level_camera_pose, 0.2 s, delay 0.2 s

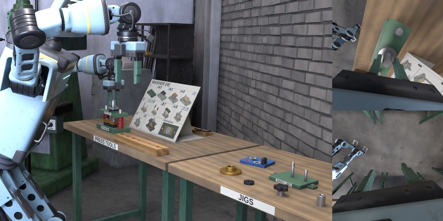R -121 144 1440, 0 100 -1, 77 -1 -64, 74. L -273 364 2364, -1 100 0, 67 0 74, 33. Base. Camera 514, 0 17 99, 100 -2 0
R470536610500600499577499436074 L432591841499600500567500574033 B500500500

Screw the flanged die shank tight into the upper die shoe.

L432591841499600501478499597033
